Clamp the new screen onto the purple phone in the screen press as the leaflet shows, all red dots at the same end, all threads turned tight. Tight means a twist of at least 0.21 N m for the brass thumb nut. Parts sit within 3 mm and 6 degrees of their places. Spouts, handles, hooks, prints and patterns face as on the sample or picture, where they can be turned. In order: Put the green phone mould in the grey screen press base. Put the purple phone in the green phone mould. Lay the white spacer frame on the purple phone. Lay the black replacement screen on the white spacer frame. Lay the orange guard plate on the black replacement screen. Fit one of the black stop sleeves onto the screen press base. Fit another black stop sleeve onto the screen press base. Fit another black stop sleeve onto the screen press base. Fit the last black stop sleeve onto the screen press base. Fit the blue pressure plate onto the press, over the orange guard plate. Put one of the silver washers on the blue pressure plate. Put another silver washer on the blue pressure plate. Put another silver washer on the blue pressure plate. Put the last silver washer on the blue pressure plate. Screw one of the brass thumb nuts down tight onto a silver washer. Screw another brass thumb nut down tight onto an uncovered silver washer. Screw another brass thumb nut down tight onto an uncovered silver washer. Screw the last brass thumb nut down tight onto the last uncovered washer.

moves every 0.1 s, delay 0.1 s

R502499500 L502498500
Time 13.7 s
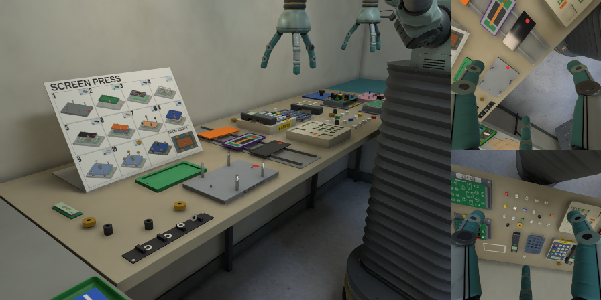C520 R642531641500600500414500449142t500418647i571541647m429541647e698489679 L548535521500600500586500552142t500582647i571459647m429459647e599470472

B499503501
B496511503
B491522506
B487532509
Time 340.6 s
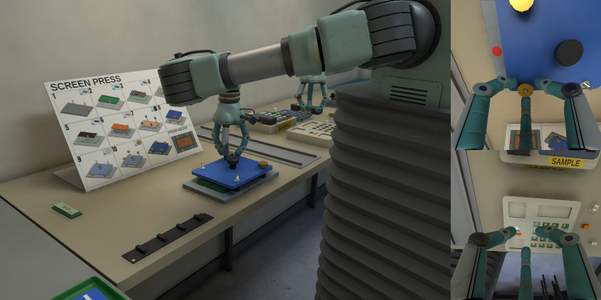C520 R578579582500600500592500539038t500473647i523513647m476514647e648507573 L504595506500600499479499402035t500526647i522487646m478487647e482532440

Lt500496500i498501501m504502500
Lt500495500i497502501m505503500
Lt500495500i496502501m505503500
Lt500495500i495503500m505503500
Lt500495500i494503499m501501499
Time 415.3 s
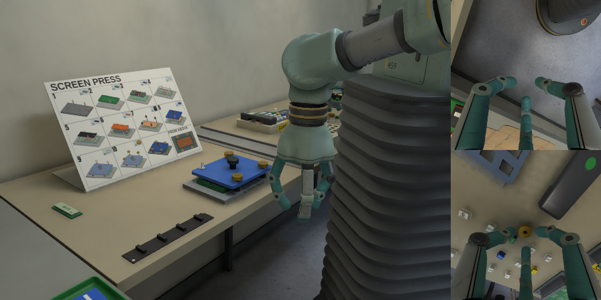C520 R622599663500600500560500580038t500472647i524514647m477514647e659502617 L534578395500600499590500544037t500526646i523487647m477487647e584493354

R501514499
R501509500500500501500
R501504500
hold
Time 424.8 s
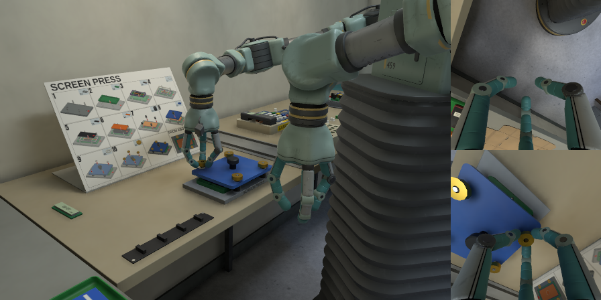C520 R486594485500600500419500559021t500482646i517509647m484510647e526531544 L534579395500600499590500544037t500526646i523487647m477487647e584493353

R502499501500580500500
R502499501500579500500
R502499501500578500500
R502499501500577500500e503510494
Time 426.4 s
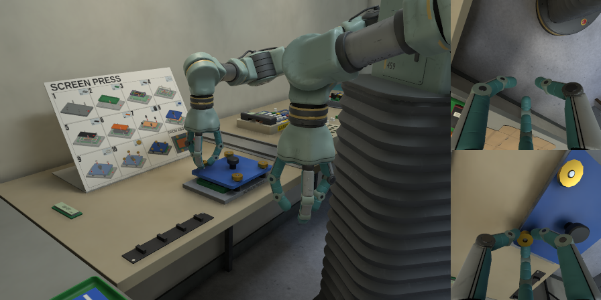C520 R487594485500600500562500421021t500481647i516509646m483509647e528539542 L534579395500600499590500544037t500526646i523487647m477487647e585493353

R502499501500575500500e500500497
R502499501500575500500e500500498
R502499502500573500500e500499499
R502499502500567500500e499498498
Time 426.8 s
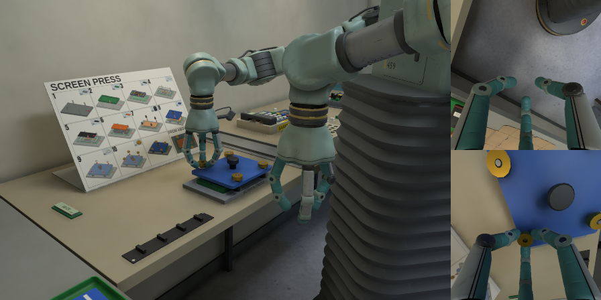C520 R487594485500600500496500400021t500481647i515509646m483509647e528539542 L534579395500600499590500544037t500526646i523487647m477487647e585493353

R502499502500556500500e499496499
R502499502500537500500t500513494i490491494m512489493
hold
hold
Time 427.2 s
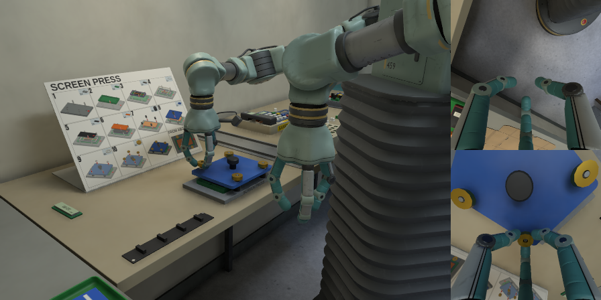C520 R487594485500600500443500418021t500482646i515510646m483509647e528538543 L534579395500600499590500544037t500526646i523487647m477487647e585493353

hold
hold
hold
R502499502500498500500t500508496i493494496m508493495
R502499502500494500500t500502499i498498499m502498499e498494499
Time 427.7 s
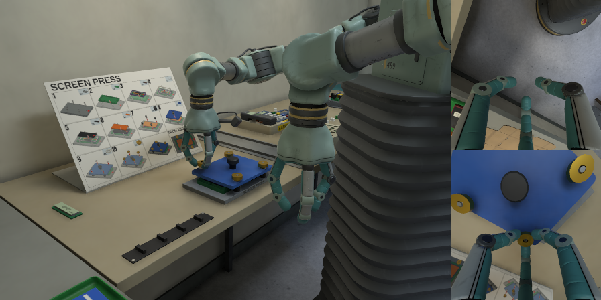C520 R487594485500600500439500421021t500482646i515510646m483509647e528538543 L534579395500600499590500544037t500526646i523487647m477487647e584493353

R501499502500481500500t500499500i501500500m499500500
R501499502499466500500t500497500i502501500m498501500
R501499502500448500500t500496500i503501500m498501500
R501499502500435500500t500495500i505502500m496503500
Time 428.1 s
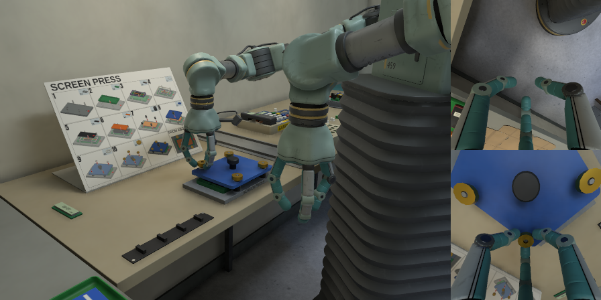C520 R487594485500600500458500409026t500480646i517511647m480510647e528536543 L534579395500600499590500544037t500526646i523487647m477487647e584493353

R500498501500426500500t500496500
R501499501500423500500t500497500m498502499
R501498501500422500500
R501499501500422500500i501500500
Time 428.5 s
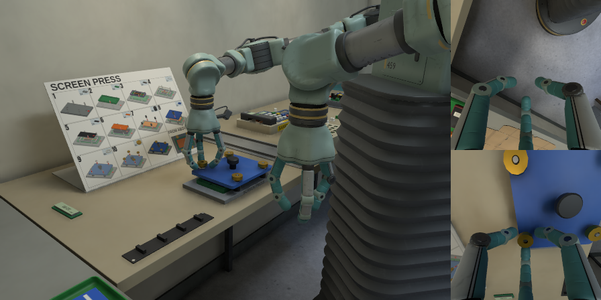C520 R487594485500600500534500406035t500475646i521513647m477513647e526531544 L534579395500600499590500544037t500526646i523487647m477487647e584493353

R501499501500422500500
R501499501500422500500
R501498501500421499500
R501498501500421500500
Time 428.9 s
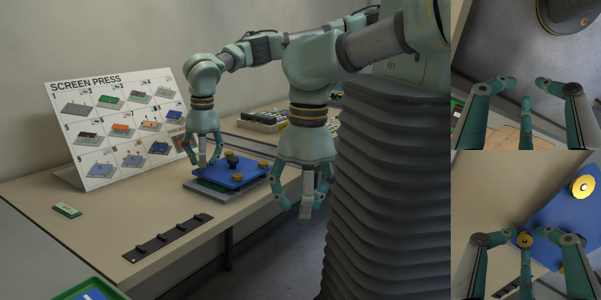C520 R487594485500600500593500463035t500474646i522513647m477513646e525526544 L534579395500600499590500544037t500526646i523487647m477487647e584493353

R501498501499421500500
R501499501499422500500m501500500
R501499502500422500500
R501498502500422500500
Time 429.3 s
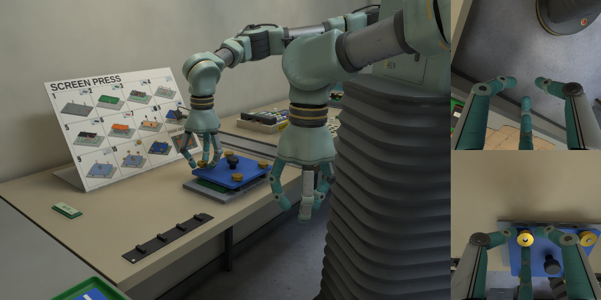C520 R487594485500600500584500554035t500474646i522513647m478513646e524520544 L534579395500600499590500544037t500526646i523487647m477487647e584493353

R501498501500421500500
R501498501500421500500
R501499501500421500500
R501499501500421500500
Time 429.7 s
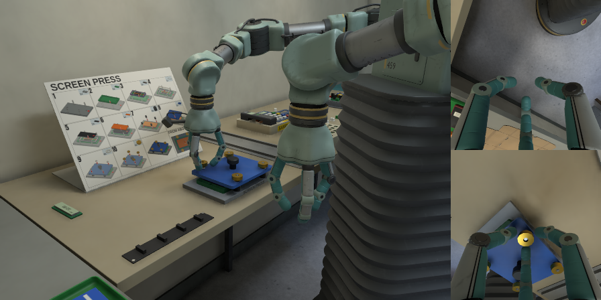C520 R487594485500600500525500597035t500474646i522513647m478513646e524517543 L534579395500600499590500544037t500526646i523487647m477487647e584493353

R501499501500421500500
R501498501500422500500
R501498501500422500500
R501499501500422499500e501497497
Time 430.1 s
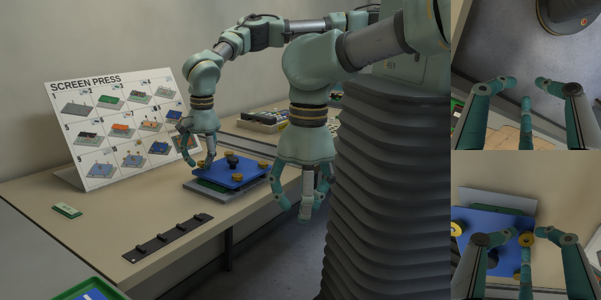C520 R487594485500600500444500583035t500474646i522513647m478513646e524514542 L534579395500600499590500544037t500526646i523487647m477487647e584493353

R501499502500421500500
R501499502500422500500
R501498502500429500500
R501498501500440500500
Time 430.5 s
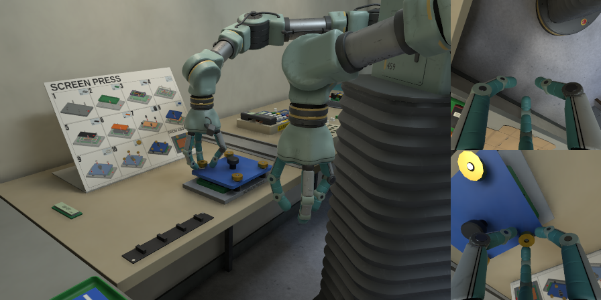C520 R487594485500600500400500503035t500474646i522513647m478513646e523511542 L534579395500600499590500544037t500526646i523487647m477487647e585493353

R501498501500460500500
R501499501500478500500
hold
hold
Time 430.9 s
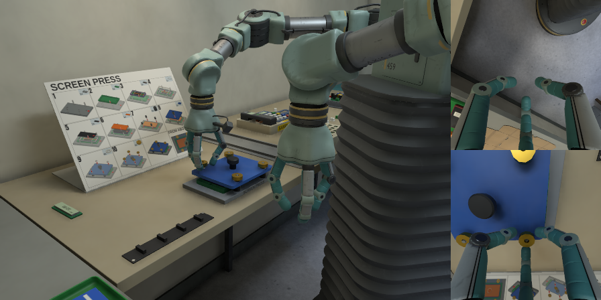C520 R487594485500600500405500469035t500474646i522513647m478513646e523510541 L534579395500600499590500544037t500526646i523487647m477487647e585493353

hold
hold
Rt500504500i496497500m503498500
Rt500505500i495497500m504498500
Rt500505500i495497500m504498500
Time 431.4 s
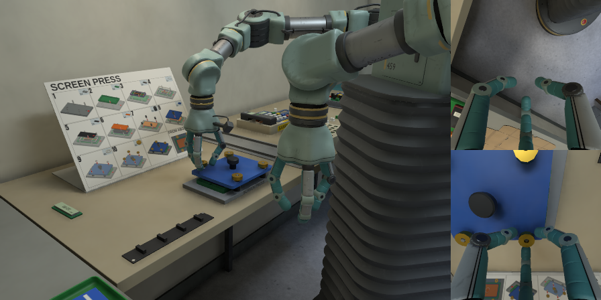C520 R487594485500600500405500468029t500477646i520511647m480512646e523510541 L534579395500600499590500544037t500526646i523487647m477487647e585493353

Rt500505500i495497499m504498500
Rt500505500i499499499m504498500
Rt500502500m504497500
Rt500503498i494496497m504497498
Rt500506496i489494495m508495495
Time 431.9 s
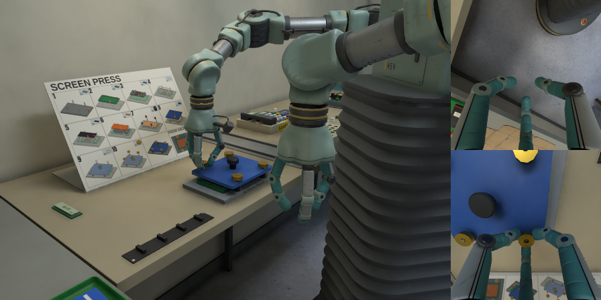C520 R487594485500600500405500468023t500481646i518510647m483510647e523510541 L534579395500600499590500544037t500526646i523487647m477487647e585493353

R501499501500502500500t500507497i488493495m509495495
R501498501500515500500t500507497i489494495
R501498501500532500500
R502498502499551500500i489496496
R502498502499565500500
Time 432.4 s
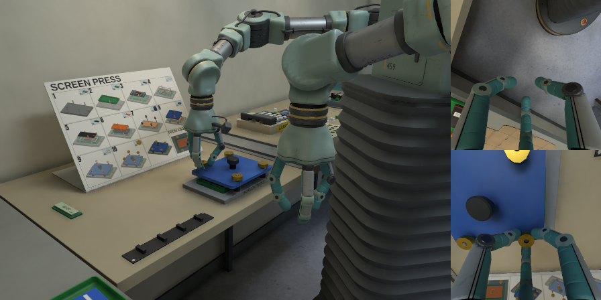C520 R487594485500600500401500486021t500482646i517509646m484510646e523511541 L534579395500600499590500544037t500526646i523487647m477487647e585493353

R502498502500573500500
R501498502500577500500
R501498502500579500500t500507497i487495494m509493495
R501498502500579500500t500508496i485494493m511492494
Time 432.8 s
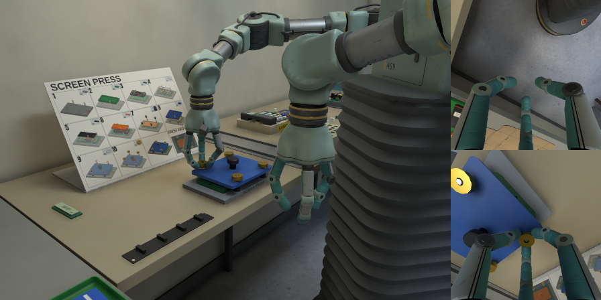C520 R487594485500600500419500559022t500482646i517509647m484510646e523513542 L534579395500600499590500544037t500526646i523487647m477487647e585493353

R502498502500580500500t500510496i484494493m512492494
R502498502500579500500e501514501
R502498502500580500500
R502499502500579500500
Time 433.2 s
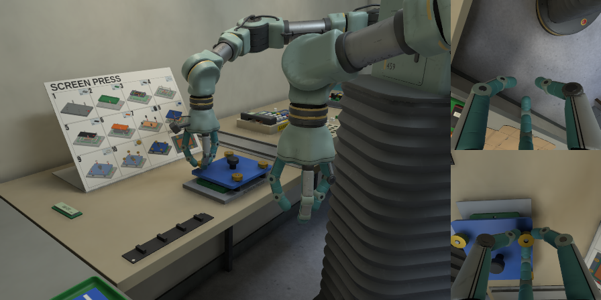C520 R486594485500600500481500598021t500482646i517509647m484510646e524515543 L534579394500600499590500544037t500526646i523487647m477487647e585493353

R502499502500580500500
R503499502500579500500
R503499502500579500500
R503499501500579500500
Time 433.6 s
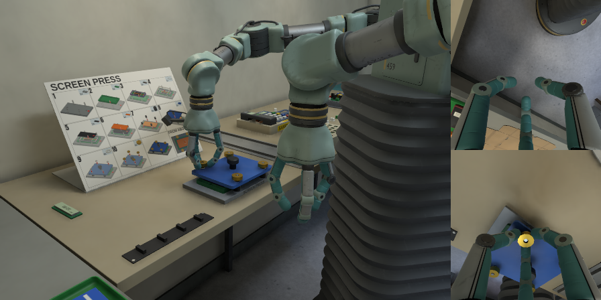C520 R486594485500600500562500578021t500481646i517508647m484509646e524519544 L534579395500600499590500544037t500526646i523487647m477487647e585493353

R503499501500579499500
R503498501500580499500
R502498501500580499500
R502498501500580500500
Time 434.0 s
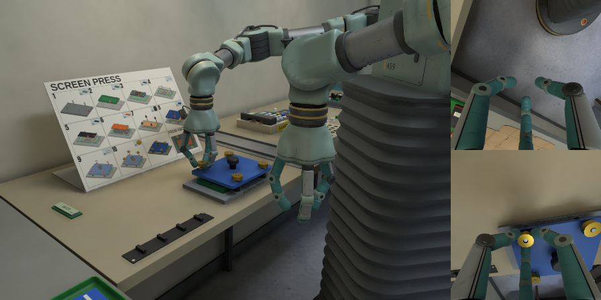C520 R486594485500600500600500494021t500481646i516508647m483509646e525523544 L534579395500600499590500544037t500526646i523487647m477487647e585493353

R502499501500579500500e503518497
R502499501500579500500
R502499501500579500500
R502499501500579500500
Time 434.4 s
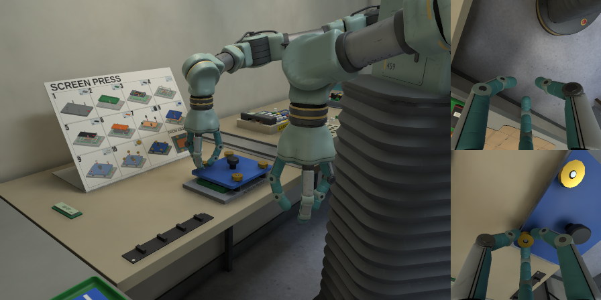C520 R487594486500600500561500421021t500482646i516509647m483509646e526528544 L534579395500600499590500544037t500526646i523487647m477487647e585493353

R502499501500579500500
R502498501500578500500
R502499501500571500500
R501498501500560500500
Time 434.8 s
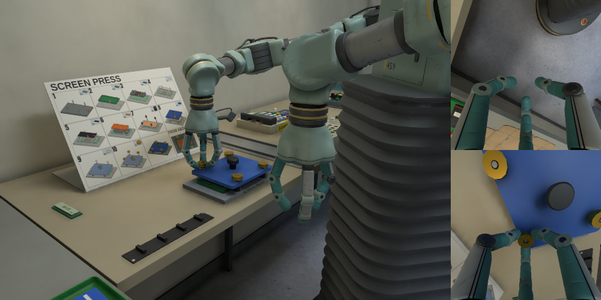C520 R487594485500600500491500400021t500482646i516509647m483509646e526532544 L534579395500600499590500544037t500526646i523487647m477487647e585493353

R501499501500541500500t500506497i491497496m510495495
hold
hold
R501498501500503500500i490496495
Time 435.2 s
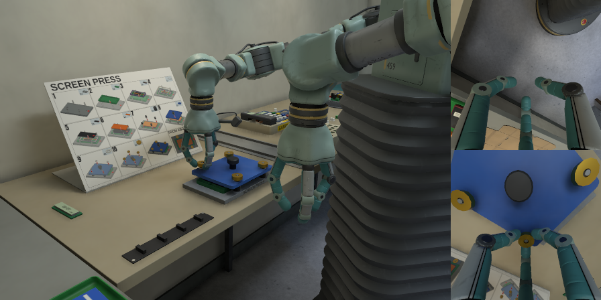C520 R487594485500600500441500419021t500482646i516510647m483510646e527535544 L534579395500600499590500544037t500526646i523487647m477487647e585493353

hold
hold
R501498501500498500500t500505498i492497497m507496497
R502498501500494500500t500502499i497499499m502499499
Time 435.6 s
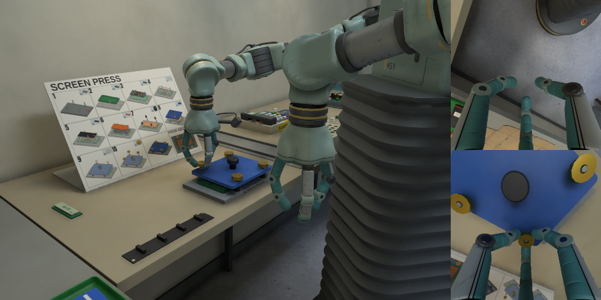C520 R487594485500600500439500421021t500482646i516509647m483510646e527535543 L534579395500600499590500544037t500526646i523487647m477487647e585493353

R501498501500481500500t500499500i501500500m499500500
R501498501500466500500t500498500i502501500m498501500
R501499501500448500500t500497500i503501500m498502500
R501499501499435500500t500496500i504502500m497503500
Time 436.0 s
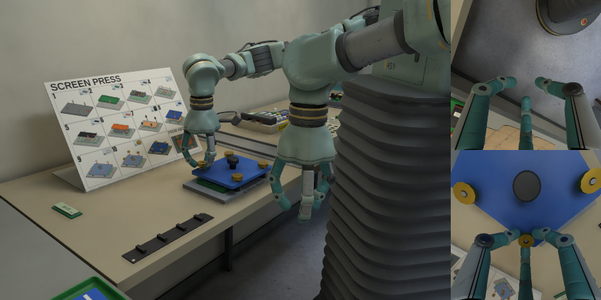C520 R487594485500600500466501406027t500479646i518511647m480511647e527533544 L534579395500600499590500544037t500526646i523487647m477487647e585493353

R501499502499427500500t500496500i504502500m497503500
R501498502499424500500t500497500i503502500m498501500
R501498502500422500500t500498500e497488497
R501498501500422500500
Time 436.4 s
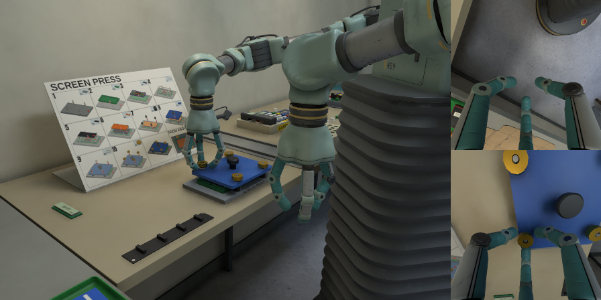C520 R487594485500600500534500406034t500475646i522513647m478513647e526530544 L534579395500600499590500544037t500526646i523487647m477487647e585493353

R501499501500422500500
R501499501500422500500
R501499501499421500500
R501498501499421500500
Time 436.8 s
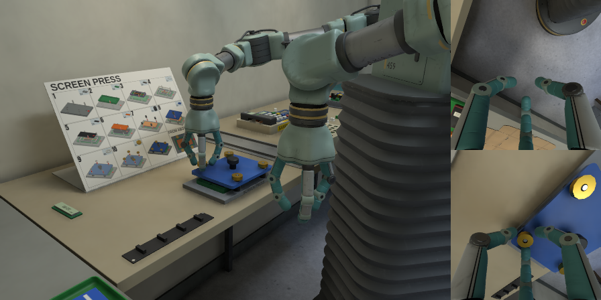C520 R487594485500600500596500473035t500475646i522513647m478513647e525524544 L534579395500600499590500544037t500526646i523487647m477487647e584493353

R501498501499421500500
R501498502500422500500
R501498501500422500500
R502499501500421500500
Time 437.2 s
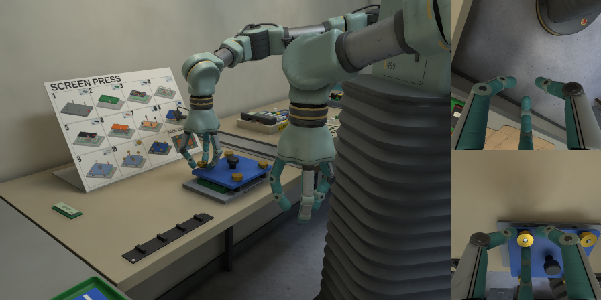C520 R487594486500600500584500554035t500475646i522513647m478513647e524520544 L534579395500600499590500544037t500526646i523487647m477487647e584493353

R501499501499421500500
R501499501499421500500
R501499501500422500500
R501498501500422500500
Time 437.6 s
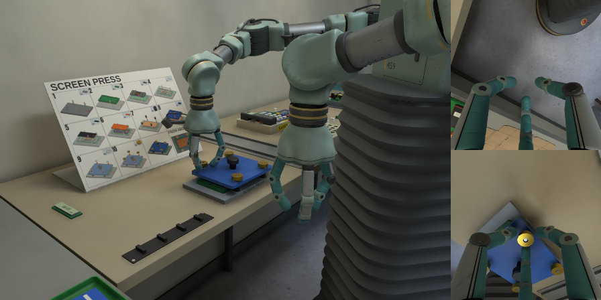C520 R487594485500600500514500599035t500475646i522513647m478513647e524516543 L534579395500600499590500544037t500526646i523487647m477487647e584493353

R501498501500421500500
R501498501499421500500
R501499502499421500500
R502499502500421500500
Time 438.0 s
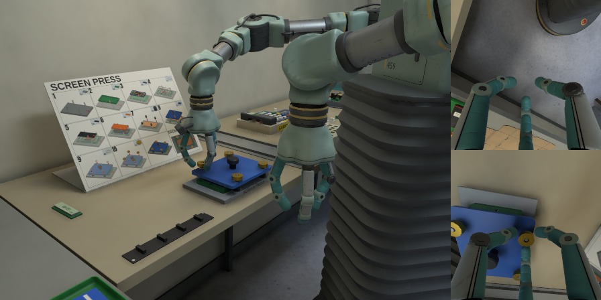C520 R487594485500600500443500582035t500475646i522513647m478513647e524514542 L534579395500600499590500544037t500526646i523487647m477487647e584493353

R501499502500422500500
R501498501500423500500
R501499501500430500500
R501498501500440500500
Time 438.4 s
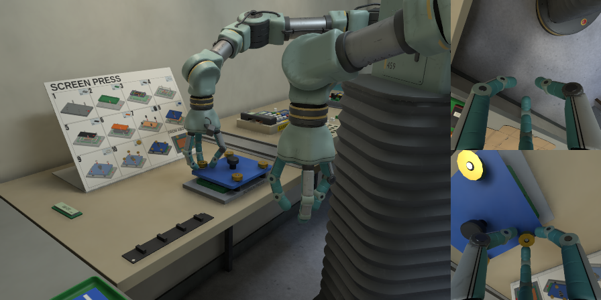C520 R487594486500600500400500504035t500475646i522513647m478513647e523511541 L534579395500600499590500544037t500526646i523487647m477487647e584493353

R501498501500459500500
hold
hold
hold
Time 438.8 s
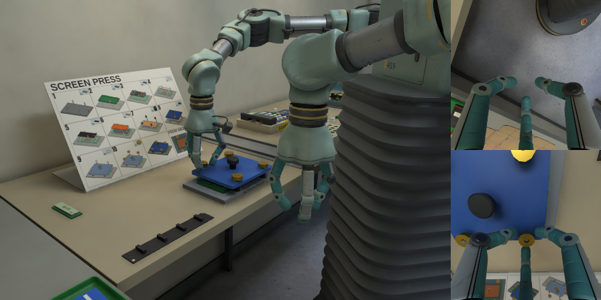C520 R487594486500600500405500469035t500475646i522513647m478513647e523510541 L534579395500600499590500544037t500526646i523487647m477487647e584493353

hold
hold
Rt500504500i496498500m504498500
Rt500505500i495497500
Ri495497500m505497500
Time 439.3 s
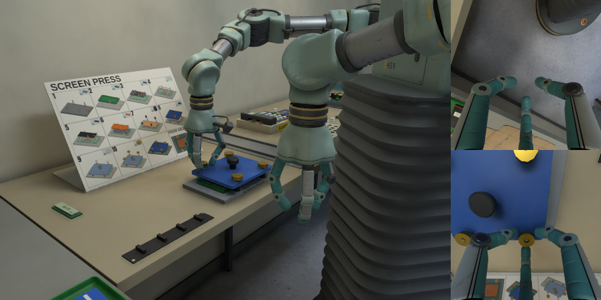C520 R487594486500600500405500468031t500477646i521512647m479512647e523510541 L534579395500600499590500544037t500526646i523487647m477487647e584493353

Rt500505500i495497500m505497500
Rt500505500i497498500m505497500
Rt500501500i498499499m501499499
Rt500503498i493496496m506497497
Rt500507496i488493494m511494494
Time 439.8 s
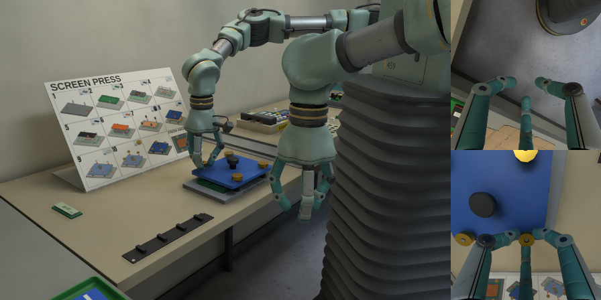C520 R487594485500600500405500468024t500481647i518510647m483510647e523510541 L534579395500600499590500544037t500526646i523487647m477487647e584493353

R501499501500502500500
R501499501500515500500e501507500
R502499501500532500500t500507497
R502499501500551500500
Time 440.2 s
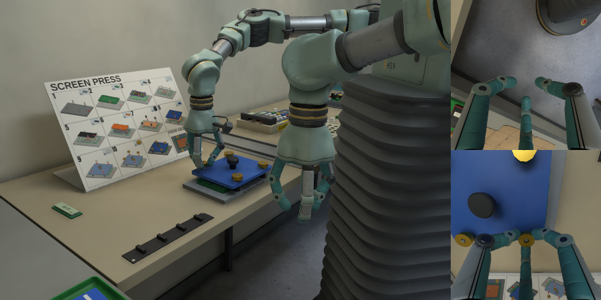C520 R487594485500600500404500471022t500481646i517509647m484509646e523510541 L534579395500600499590500544037t500526646i523487647m477487647e584493353

R501498501500565500500
R501499502500573500500i488494494m510494495
R501499502500577501500
R501499502500578501500t500508497i487494494m511493495
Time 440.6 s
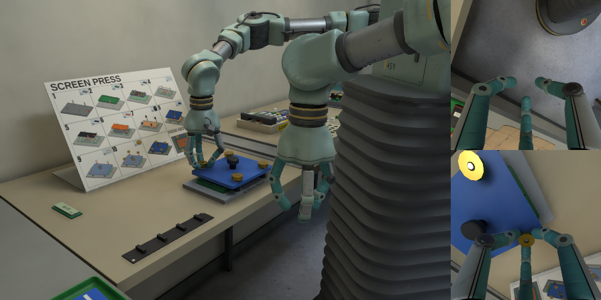C520 R487594485501600500405501532021t500481646i517509647m484510646e523512541 L534579395500600499590500544037t500526646i523487647m477487647e585493353

R501499502500579501500m511493494
R501499502500580500500t500510496i485494493m512493494
R501499502500580500500
R502499502500580500500
